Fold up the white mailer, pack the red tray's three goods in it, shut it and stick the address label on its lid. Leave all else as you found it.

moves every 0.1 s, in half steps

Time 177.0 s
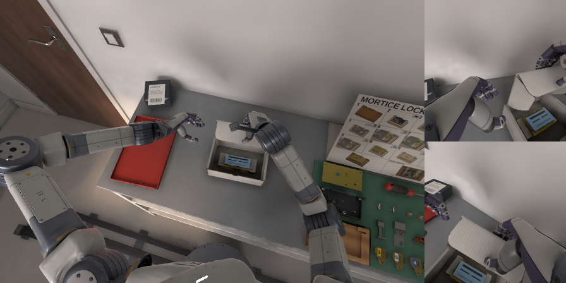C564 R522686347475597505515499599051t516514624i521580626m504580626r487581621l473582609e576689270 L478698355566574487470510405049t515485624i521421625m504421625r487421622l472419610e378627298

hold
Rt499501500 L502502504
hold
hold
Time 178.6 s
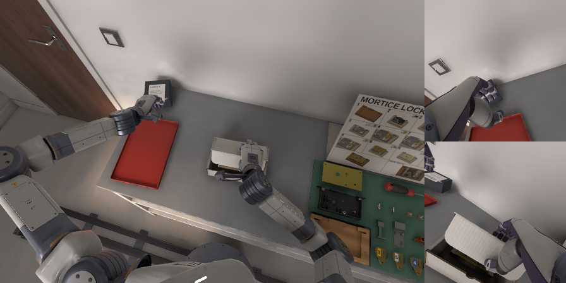C564 R519703328491595530517471594054t514512624i521581626m504582625r487581621l473580609e581701250 L437701382524594524496526403029t515474624i521431625m504429625r488429622l472426610e372627292

R498538482531502488500 L437512548518476530500t500501501m500504500r500503500l500503500
R498538484531504488500 L439514549518478530500t500492498i500504499l500503500
R498536486525504491500 L445514547516478530500t500503500i500501500
R501524488496502498500t501507499 L465510528510486519500
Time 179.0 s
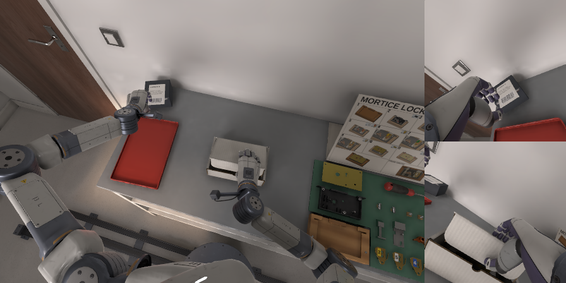C564 R518710325498588548516453587052t515514625i521580626m504582625r487581621l473578609e582705238 L423704392499593537505537407023t515471623i521433625m504432625r488431622l472429610e375631294

R503510488466502506500m500497500 Lt500505501
R503504490455500509500m500498500e486494538 Li500499500
R501508490459500509500t500503500r500499500e488494536 Le502492504
R501514492467500508500t499500501i500499500
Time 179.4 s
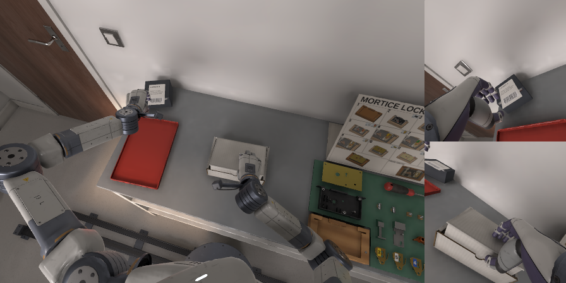C564 R518712322492598521518481596047t516518624i521578626m504583625r487580621l473578609e580704244 L423704392498593538505538408027t515475624i521432625m504432625r488431622l472429610e376631295

R499516494475500507500t499495501i500502500m500497500r500501500l499505500 L502498500
R500518496484500504500m500497500r500501500
R498518496490500501500m500497500l500504500
R498518496494500501500m500497500
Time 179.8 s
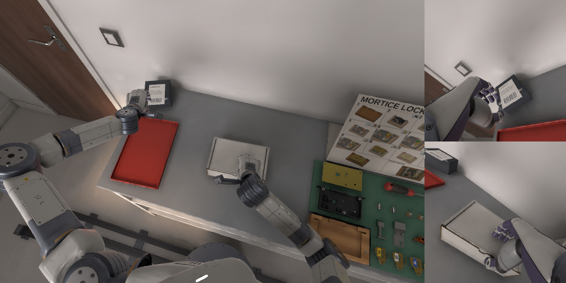C564 R518715321490599510519492598052t515514625i521580626m504581625r487581621l472583609e578705245 L423704392498593538505538408027t515475624i521432625m504432625r488431622l472429610e376631295

R500518496494500503500m500497500
Rm500497500
R502506498
R508484497
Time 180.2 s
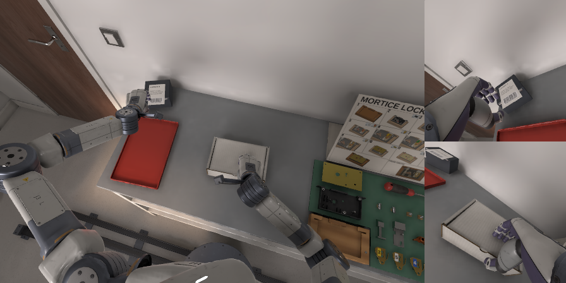C564 R518716320489599508518494598052t515513625i521580626m504581625r487581621l473583609e578705245 L423704392498593538505538408027t515475624i521432625m504432625r488431622l472429610e376631295

R520460498498496500500t500501500m500499501r500498500l500498500
R534454502502478500500t500507499i500496500m500500499
R549464506504458498500t501514498i500492499m500498499r500496500l500496500
R557478509504440498500t500505499i500497499
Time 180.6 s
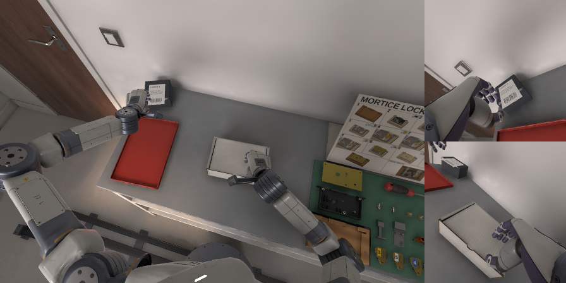C564 R526708321489599507497493600038t515523624i521574625m504578625r487578621l473580609e587700245 L423704392498593538505538408027t515475624i521432625m504432625r488431622l472429610e376631295

R562486513506428497500t501513498i500492499m500493500r500495500l500495500
R558490515508424499500t499497501i500499501m500496501
R554488516508424499500t499499501i500497501m500496501r500495500l500496500
R550486514508424499500t500498501m500500501l500497500
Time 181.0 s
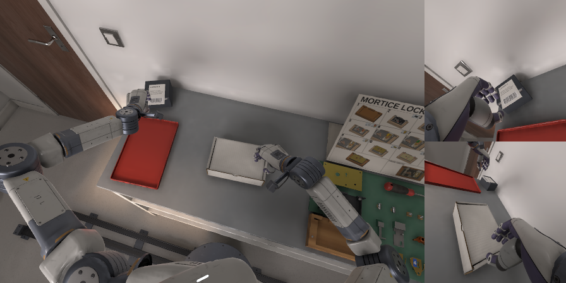C564 R538705323488599505444489582034t515523624i521571626m504573625r487572621l473575609e607687241 L423704392498593538505538408027t515475624i521432625m504432625r488431622l472429610e376631295

R546486513508424499500t501510498i500495499m500498499r500495500l500495500
R541488509508422497500t500502500i500497500m500495500
R537490506506428499500t501510498i500493499m500496499
R520492502504454500500t499497501i500500501m500497500
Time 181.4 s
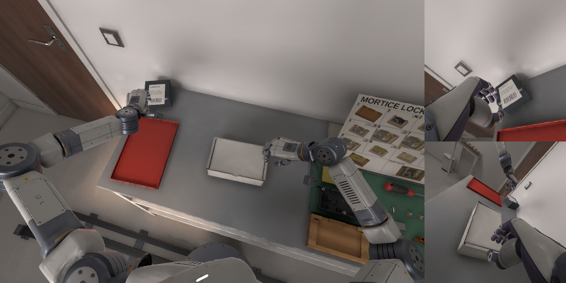C564 R547703325486599503410486542021t516531623i521565625m504569625r487568621l473571609e613677245 L423704392498593538505538408027t515475624i521432625m504432625r488431622l472429610e376631295

R506496499502482500500i500501500
Rt499494501
hold
hold
